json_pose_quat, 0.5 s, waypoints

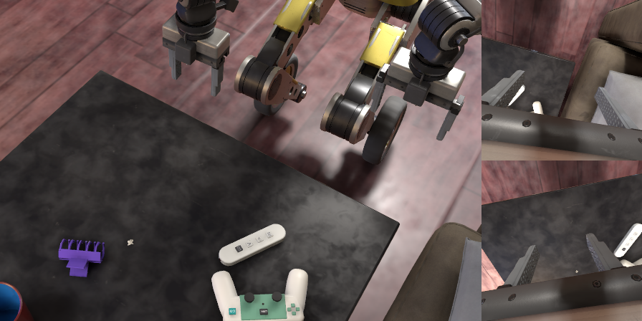R 490 -103 205, 4 1 -100, -2 100 1, 74. L 412 277 253, 0 0 -100, 0 100 0, 110. Camera 1187 346 1056, -54 -27 -80, -49 87 4
{"right": {"position": [0.490, -0.103, 0.205], "rotation": [0.019, -0.010, 1.000, 0.004], "gripper": 0.074}, "left": {"position": [0.412, 0.277, 0.253], "rotation": [0.000, 0.000, 1.000, 0.000], "gripper": 0.110}}

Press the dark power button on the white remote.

{"right": {"position": [0.558, -0.019, 0.175], "rotation": [0.170, -0.084, 0.981, 0.037], "gripper": 0.000}}
